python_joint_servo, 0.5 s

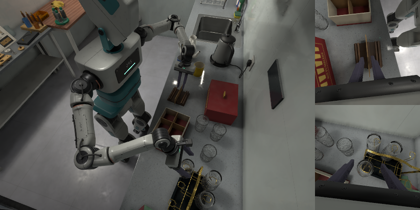R joints 70 48 -60 96 -117 78 27, 617 -245 191, 50 14 -85, 25 -97 0, 92. L joints 68 75 -75 126 -89 76 -36, 358 252 108, 3 -26 -96, -100 -10 0, 24. Torso joints 377. Base. Camera 611 -519 1000, -29 50 -81, 87 48 -1
right.servo_j([1.215, 0.841, -1.040, 1.672, -2.034, 1.354, 0.475])
right.gripper.move(0.092)
left.servo_j([1.192, 1.314, -1.311, 2.194, -1.554, 1.320, -0.624])
left.gripper.move(0.024)
torso.move(0.377)
base.move(0.000, 0.000, 0.000)

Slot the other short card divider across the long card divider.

right.servo_j([1.212, 0.842, -1.040, 1.673, -2.036, 1.349, 0.478])
left.servo_j([1.182, 1.329, -1.313, 2.181, -1.546, 1.317, -0.694])
